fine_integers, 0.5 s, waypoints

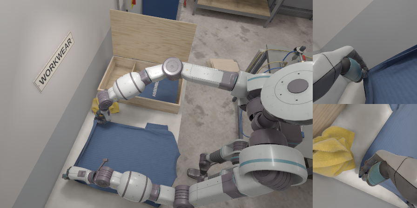R 940 -70 934, 75 17 -65, -66 11 -74, 0, tips 22 55 151, 37 65 154, 6 66 153. L 945 320 930, 54 8 -84, -83 -11 -54, 0, tips 21 -55 151, 29 -70 154, 5 -68 153. Base. Camera 481 499 2146, 5 -54 -84, -98 -19 6
93983,-6989,93374,-16268,16802,-5654,0,2223,5541,15075,3674,6534,15370,596,6630,15314,94479,31988,93021,-20044,17462,-5047,0,2127,-5454,15073,2902,-6998,15433,503,-6814,15259,0,0,0

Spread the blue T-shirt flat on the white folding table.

93937,-7034,93362,-16326,16835,-5661,0,2540,8078,13807,2925,4704,14487,697,5712,14846,94487,32010,93028,-20039,17458,-5043,0,2521,-8040,13862,2891,-4864,14441,600,-6076,14879,4274,-1,0
